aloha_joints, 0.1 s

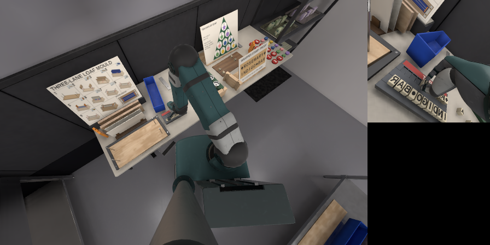R joints -31 57 124 -39 2, 439 243 40, 0 2 -100, 87 49 1, 4, tips 15 33 124, 16 60 125, 7 45 63. Torso joints 827. Base. Head -3 68. Camera -3 170 893, 37 -2 -93, -5 -100 0
[-0.533, 0.999, 2.169, -0.684, 0.030, 0.04, 0.015, 0.033, 0.124, 0.016, 0.060, 0.125, 0.007, 0.045, 0.063, 0.827, 0.000, 0.000, 0.000, -0.046, 1.187]

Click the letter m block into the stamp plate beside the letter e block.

[-0.534, 1.016, 2.157, -0.689, 0.031, 0.00, 0.019, 0.062, 0.111, 0.022, 0.032, 0.111, 0.007, 0.044, 0.063, 0.827, 0.000, 0.000, 0.000, -0.047, 1.187]
